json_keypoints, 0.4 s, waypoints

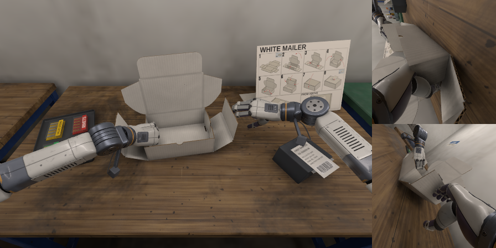R 612 -209 80, 39 44 -81, 7 86 50, 72, tips 15 3 124, 21 90 125, 4 90 125, -13 91 122, -27 89 109. L 586 143 26, 75 15 -64, -7 99 15, 0, tips 13 -38 124, 21 -51 126, 2 -48 123, -12 -46 120, -27 -49 109. Base. Head 0 45. Camera 129 -1 546, 71 0 -71, 0 -100 0
{"right": {"points": [564.7, -261.8, 177.1, 608.6, -248.6, 57.0, 615.3, -169.5, 103.4], "thumb": [15.0, 3.2, 124.2], "index": [21.1, 90.4, 125.4], "middle": [3.7, 90.0, 125.2], "ring": [-12.8, 91.1, 121.6], "little": [-26.8, 88.9, 109.2]}, "left": {"points": [496.1, 124.8, 103.1, 585.4, 153.1, 27.5, 586.9, 133.3, 24.5], "thumb": [13.5, -38.1, 123.6], "index": [21.0, -51.2, 125.7], "middle": [2.3, -48.5, 123.3], "ring": [-12.0, -46.2, 120.5], "little": [-27.5, -49.1, 109.2]}, "base": [0.0, 0.0, 0.000], "head": [0.000, 0.785]}

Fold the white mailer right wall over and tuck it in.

{"right": {"points": [578.4, -210.1, 190.9, 613.7, -175.6, 72.3, 610.2, -102.5, 128.2], "thumb": [15.6, 2.6, 124.7], "index": [21.1, 91.1, 125.3], "middle": [4.6, 90.1, 125.1], "ring": [-12.7, 91.3, 121.4], "little": [-27.6, 92.5, 107.6]}, "left": {"points": [494.5, 127.9, 90.4, 585.2, 156.4, 16.6, 586.7, 136.3, 13.5], "thumb": [21.1, -76.4, 101.5], "index": [18.6, -28.0, 113.4], "middle": [5.1, -40.8, 119.8], "ring": [-11.5, -43.7, 119.2]}, "base": [-0.1, -0.6, 0.000]}
